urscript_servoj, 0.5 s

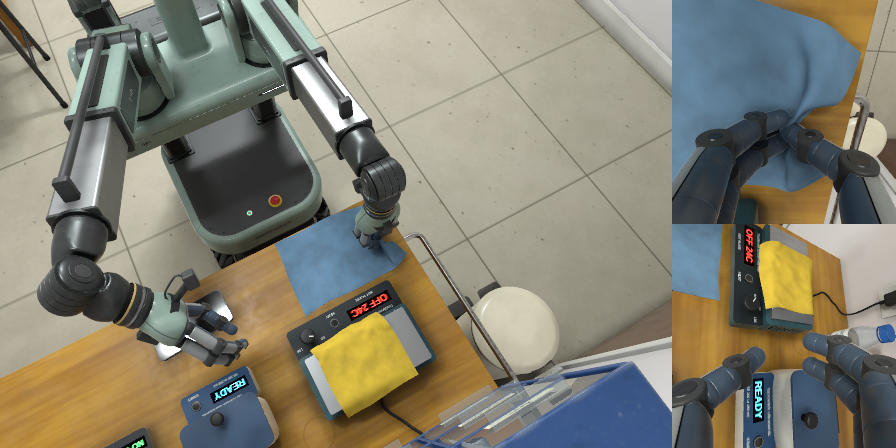R joints 14 111 211 40 -86 -19, 741 -178 977, 48 54 -69, 82 1 57, 30, tips 0 -24 146, 12 23 147, -12 23 146. L joints -2 102 180 0 -99 -89, 647 151 799, 4 0 -100, 1 100 0, 0, tips 0 7 146, 12 -4 146, -12 -3 147. Torso joints 413. Camera 921 -82 1720, -34 17 -92, 47 88 -1
servoj([0.2414, 1.9317, 0.211, 0.7005, -1.5004, -0.3244]) # right
rq_move(194) # right
set_thumb([0.000, -0.024, 0.146]) # right
set_index([0.012, 0.023, 0.147]) # right
set_middle([-0.012, 0.023, 0.146]) # right
servoj([-0.0306, 1.7739, 0.180, 0.0015, -1.7365, -1.5488]) # left
rq_move(255) # left
set_thumb([0.000, 0.007, 0.146]) # left
set_index([0.012, -0.004, 0.146]) # left
set_middle([-0.012, -0.003, 0.147]) # left
set_torso([0.413])

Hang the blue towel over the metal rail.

set_index([0.012, 0.024, 0.146]) # right
set_middle([-0.012, 0.023, 0.147]) # right
servoj([-0.0035, 1.9468, 0.162, 0.0050, -1.7020, -1.5739]) # left
rq_move(254) # left
set_thumb([0.000, -0.006, 0.139]) # left
set_index([0.012, 0.005, 0.142]) # left
set_middle([-0.012, 0.008, 0.142]) # left
